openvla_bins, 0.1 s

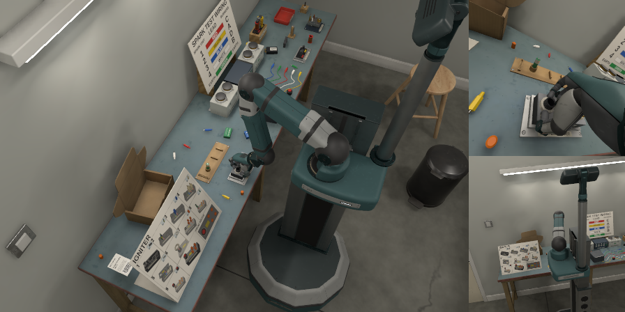R 15 72 1868, -13 66 74, -66 -62 43, 17, tips 14 24 106, 17 68 108, 6 45 63. Base. Camera 1614, 0 -57 -82

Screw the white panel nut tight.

128 128 128 128 128 128 68 129 127 128 128 130 128 128 128 130 128 128 128
